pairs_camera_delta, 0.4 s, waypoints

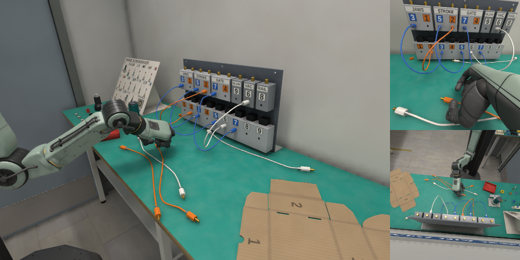R -147 50 916, -11 57 81, 96 -16 24, 14, tips 22 33 129, 24 80 130, 8 53 89, -14 48 80. Base. Camera 1194, -5 -91 -41

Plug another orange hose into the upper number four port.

position x=-1 y=+6 z=+8 rotation rx=+0.1 ry=+0.2 rz=+0.0 grip=+1 thumb thumb_x=+0 thumb_y=+2 thumb_z=+0 index index_x=+0 index_y=-2 index_z=+0 middle middle_x=+0 middle_y=+0 middle_z=+0 ring ring_x=+0 ring_y=+0 ring_z=+0 | base forward=+0 left=+0 turn_left=+0.0
